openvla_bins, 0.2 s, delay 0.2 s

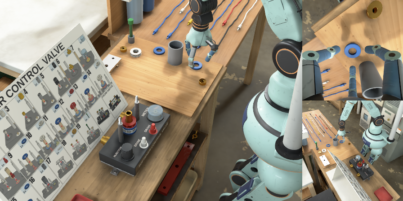R 176 -161 1610, -2 71 70, -100 2 -5, 66, tips 0 -41 144, 35 20 144, -35 20 144. Base. Camera 1067, 1 -71 -71

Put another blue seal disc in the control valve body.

128 135 135 128 128 128 94 128 129 127 126 126 125 130 127 125 128 128 128
